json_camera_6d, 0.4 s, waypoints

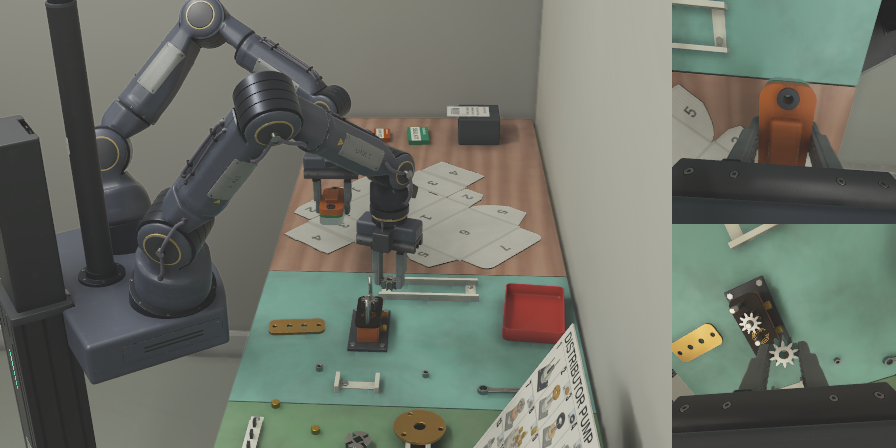R 98 101 1853, 2 89 45, 92 15 -36, 31. L -6 -36 2108, 3 89 45, -99 -2 10, 48. Base. Camera 1911, -3 -89 -45
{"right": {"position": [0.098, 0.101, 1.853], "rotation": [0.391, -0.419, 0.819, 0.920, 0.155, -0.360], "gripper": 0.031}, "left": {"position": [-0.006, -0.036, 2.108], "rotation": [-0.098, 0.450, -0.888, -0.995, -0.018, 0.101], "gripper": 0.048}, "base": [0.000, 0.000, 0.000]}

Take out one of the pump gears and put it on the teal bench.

{"right": {"position": [0.171, 0.165, 1.865], "rotation": [0.393, -0.419, 0.819, 0.919, 0.153, -0.363], "gripper": 0.000}, "left": {"position": [-0.005, -0.037, 2.108], "rotation": [-0.099, 0.450, -0.888, -0.995, -0.019, 0.101], "gripper": 0.038}, "base": [0.000, 0.000, 0.000]}
